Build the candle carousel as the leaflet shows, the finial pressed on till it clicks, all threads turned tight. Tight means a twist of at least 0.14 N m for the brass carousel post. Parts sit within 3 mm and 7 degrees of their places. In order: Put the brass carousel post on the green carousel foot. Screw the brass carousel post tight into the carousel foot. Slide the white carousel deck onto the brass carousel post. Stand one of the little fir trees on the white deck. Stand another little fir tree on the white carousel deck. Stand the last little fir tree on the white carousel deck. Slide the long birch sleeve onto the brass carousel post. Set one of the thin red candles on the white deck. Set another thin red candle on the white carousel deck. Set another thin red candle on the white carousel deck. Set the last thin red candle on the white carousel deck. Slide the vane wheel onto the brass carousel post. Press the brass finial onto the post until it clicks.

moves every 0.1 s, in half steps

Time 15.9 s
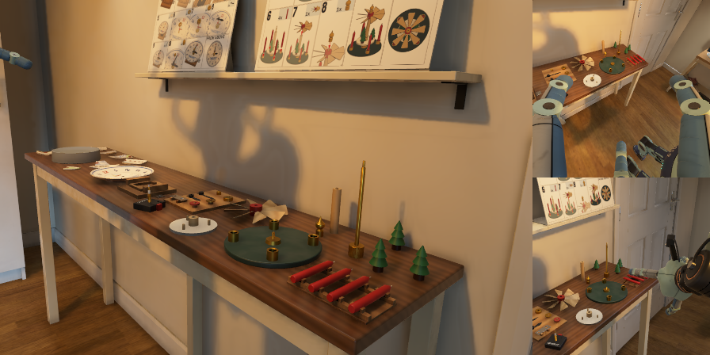C514 R387504415587549501483531407142t500418647i571541647m429541647e364411363

hold
B504498500
B515492500
B529484500
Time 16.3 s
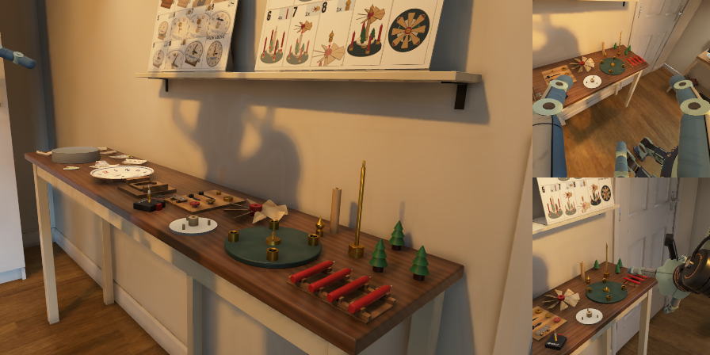C514 R390503416587549501484532407142t500418647i571541647m429541647e367411364

B540478500
B546475500
B547475501
B541478501
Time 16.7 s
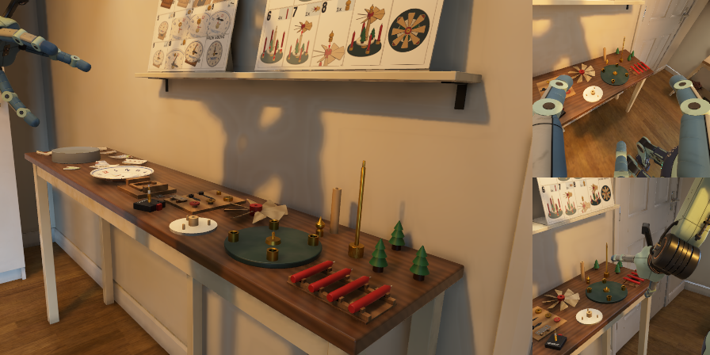C514 R413504423587549501484531406142t500418647i571541647m429541647e387411371

B530483500
B516491500
hold
hold
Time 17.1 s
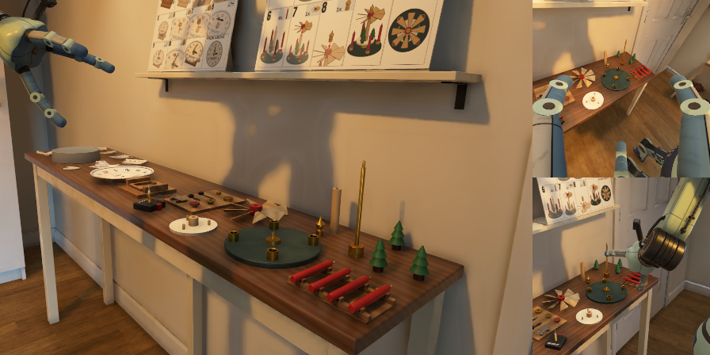C514 R420504425587549501484531406142t500418647i571541647m429541647e397411374

hold
hold
hold
hold
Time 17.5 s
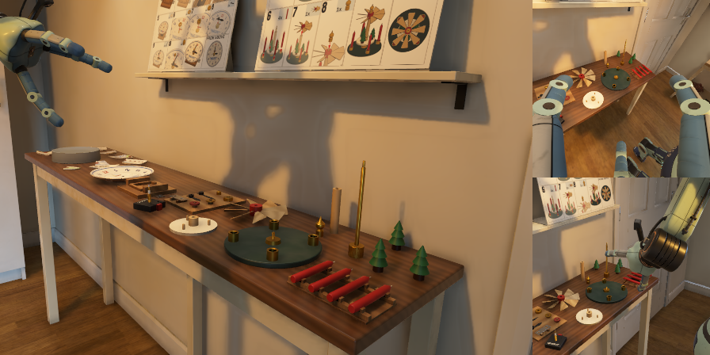C514 R419504425587549501484531406142t500418647i571541647m429541647e396411373

hold
hold
R500508500e500508500
R498520499e503522499
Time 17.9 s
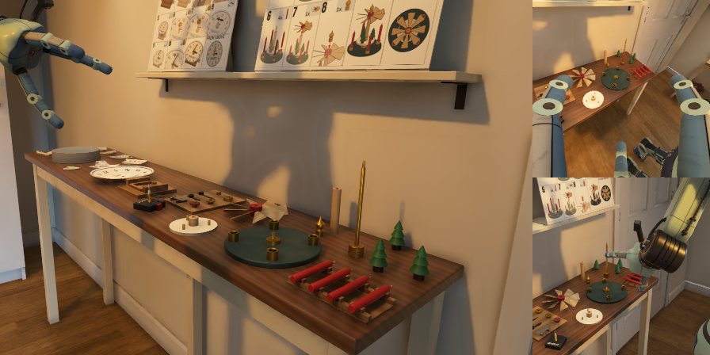C514 R419505425587549501484531406142t500418647i571541647m429541647e396411374

R499532497e505536497
R499542497500500500500e504544499
R500550500e501546504
R501548503e501544504
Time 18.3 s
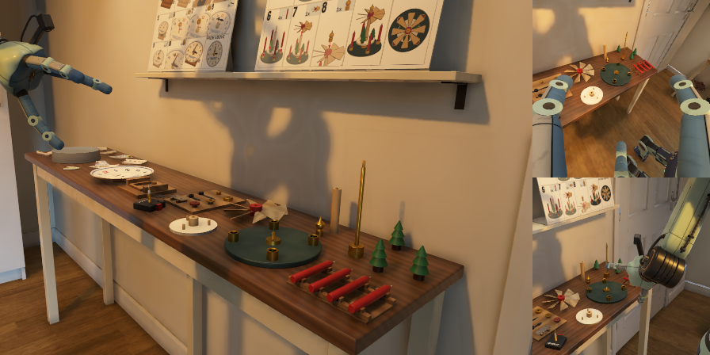C514 R419515425587549501484531406142t500418647i571541647m429541647e397420374

R501542503e502542501
R500538500e503540499
R500540500e502540501
R502540501e502540501
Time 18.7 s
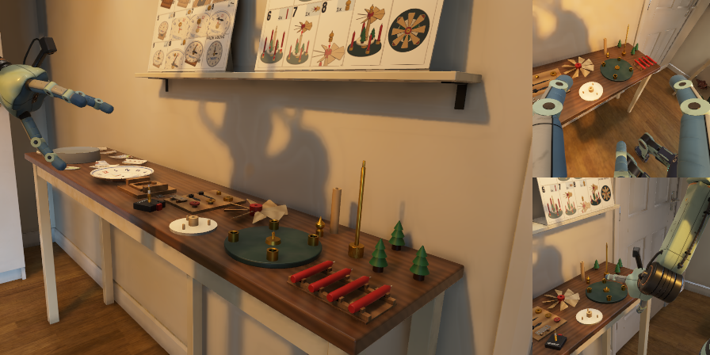C514 R419524425587549501484531406142t500418647i571541647m429541647e397429375

R502540501e504540501
R500538500e504540501
R500540500e503540503
R500540500e503540503
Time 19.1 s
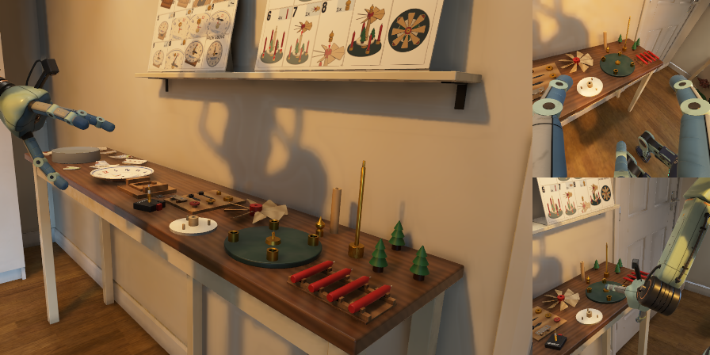C514 R419533425587549501484531406142t500418647i571541647m429541647e398438375

R500540500e505540504
R500540500e506542502
R500532500e509540497
R500520500e511534493
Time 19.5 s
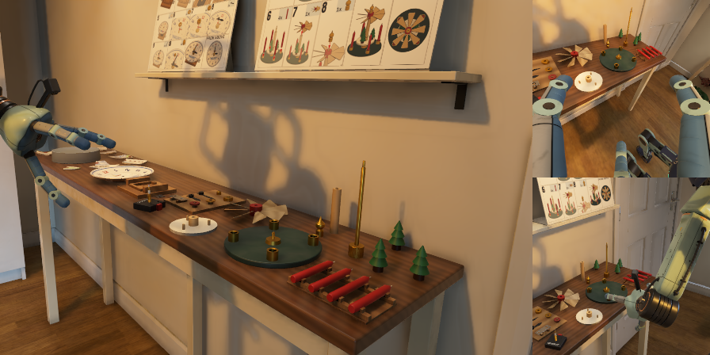C514 R419541425587549501484531406142t500418647i571541647m429541647e399447375

hold
R500502500
hold
hold
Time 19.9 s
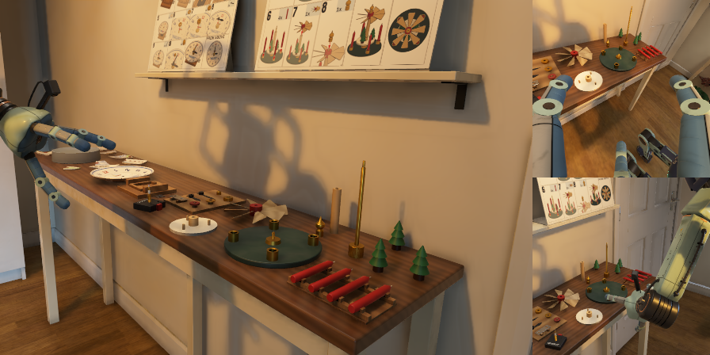C514 R419541425587549501484531406142t500418647i571541647m429541647e400449375

hold
R508502501504508501500t500505500i495497500m505497500
R517502499508518502500t500512500i490494500m510494500
R528504499511528506500t500511500i490494500m510494500
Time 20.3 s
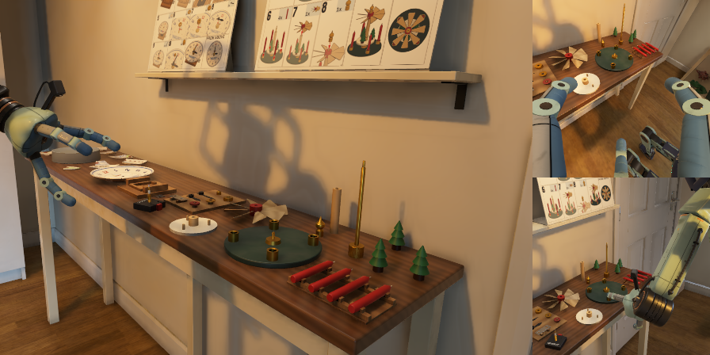C514 R422541425586551495475535410130t500427647i563536647m437536647e400449375

R538504500515536507500t500509499i491495499m509495499
R547504498516544507500t500506500i491495500m509495500
R551504498518548508500t500505500i490495500m510495500
R551504498520548509500t500506500i490494500m510494500
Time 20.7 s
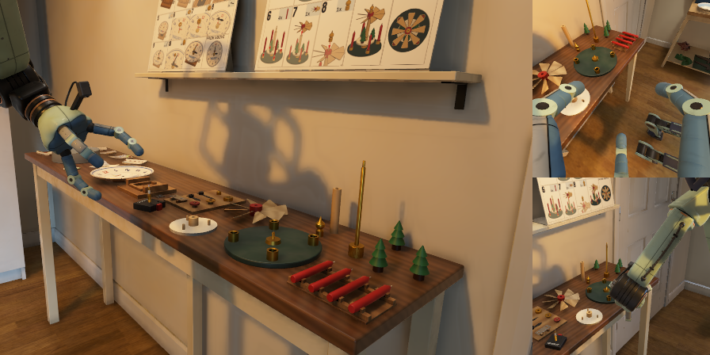C514 R432542424577558474444543429107t500435647i552530647m448530647e403450377

R551504498520548509500t500507500i490494500m510494500
R552504496521548507500t500508500i490494500m510494500
R554506496519548506500t500508500i490494500m510494500
R554506496519548506500t500508500i490494500m510494500
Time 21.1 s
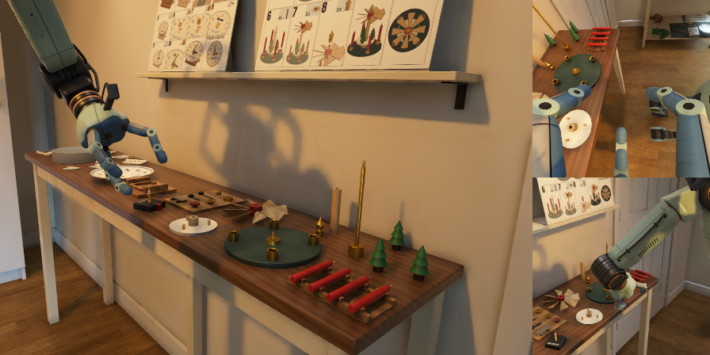C514 R443544422561567458421547461081t500445647i540523647m460523647e406451378

R552504496521548507500t500509500i490494500m510494500
R552504494521548507500t500509500i489494500m511494500
R555504493521548507500t500511500i489494500m511494500
R555504493521548507500t500512500i489494500m511494500
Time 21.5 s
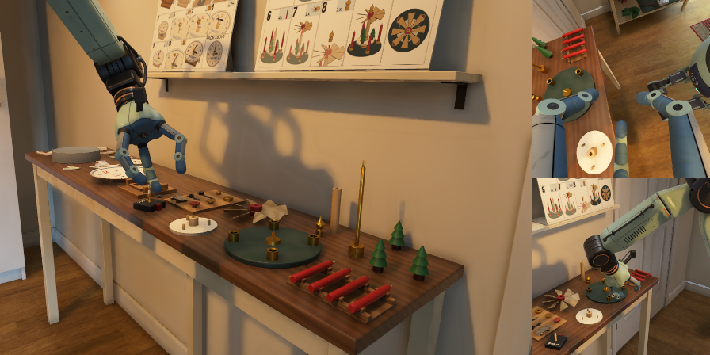C514 R454545420539578451411545501054t500458647i527516647m473516647e411452380

R555504493521548507500t500512500i489494500m511494500
R553504492522546505500t500512500i495497500m505497500
R556504491522546505500t500513500i495497500m505497500
R556504491522548505500t500512500
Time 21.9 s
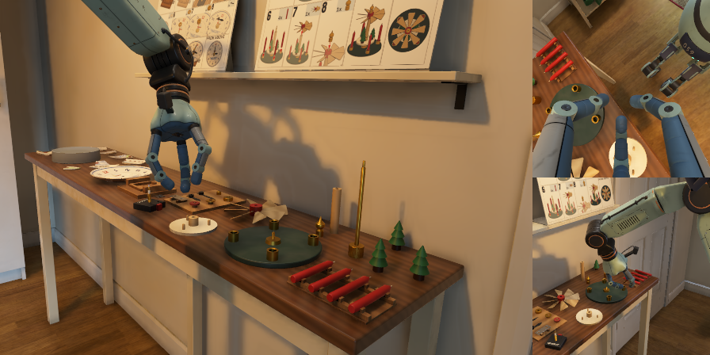C514 R465546419517587454416538540031t500474647i519511647m481511647e416453380

R556504491522548505500t500506498i489494496m511494496
R556504489522548505500t500504500i499499500m501499500
R554504488522546505500
R556502489524546504500i504502501m496502501
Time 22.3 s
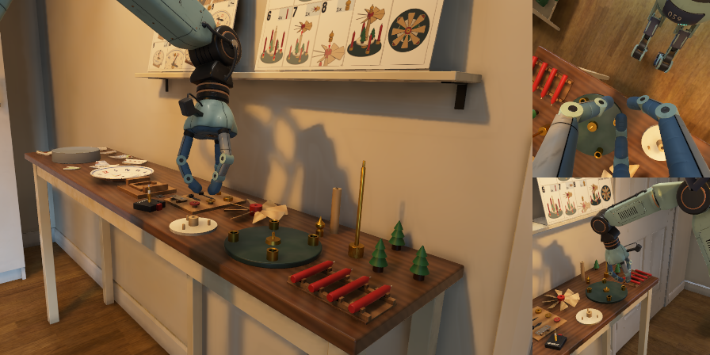C514 R477547417499594467436525573023t500479647i516509647m484509647e422455380

R556502489524546504500t500501500
R554504490525546502500
R556502491527546500500
R556500489528546499500
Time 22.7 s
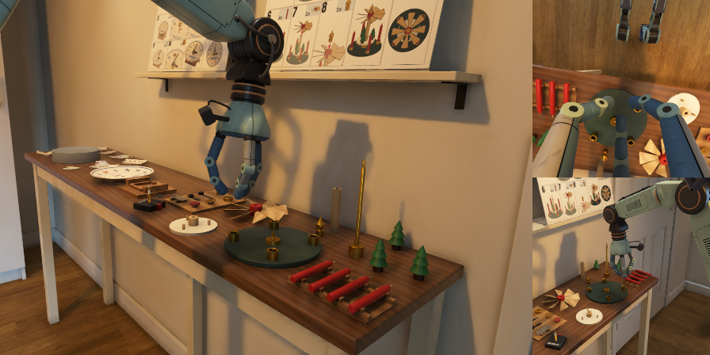C514 R489548415489599489466507594024t500480647i517510646m483510646e428457377

R558500489528546499500
R557502491527544496500
R559500492526546492500
R560498490525546489500
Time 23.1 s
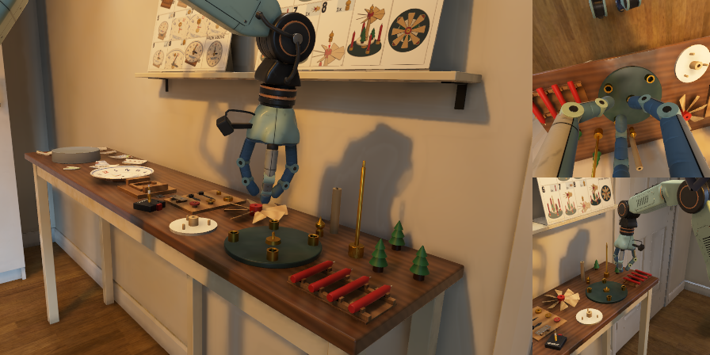C514 R502548414493599512500488599024t500480647i517510646m483510646e432457374

R560498490525546489500
R561500493523546488500
R563500493521548486500
R564498496520548485500
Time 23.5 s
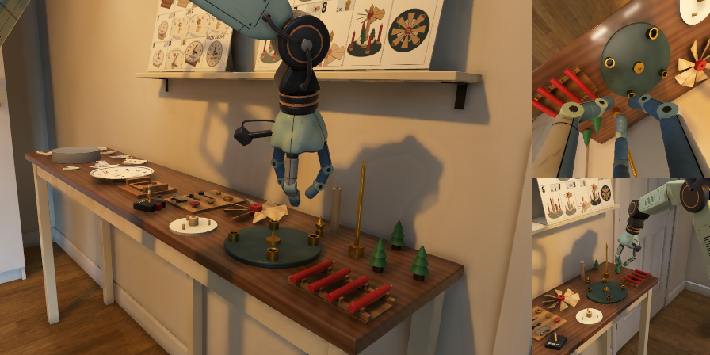C514 R516547413509595528533470590024t500480647i517510646m483510646e433457371

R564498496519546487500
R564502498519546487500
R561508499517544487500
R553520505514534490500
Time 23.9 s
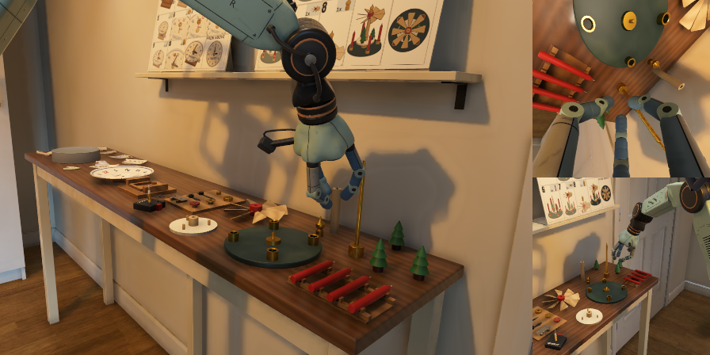C514 R530548413528590535556455570024t500480647i517510646m483510646e436458370

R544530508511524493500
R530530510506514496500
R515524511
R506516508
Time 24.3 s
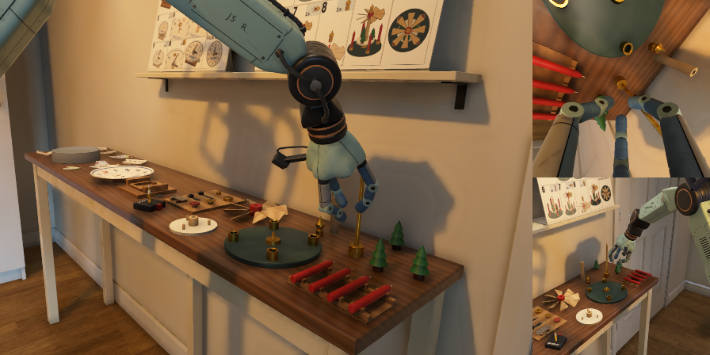C514 R536554415533588535561452563024t500480647i517510646m483510646e441461372

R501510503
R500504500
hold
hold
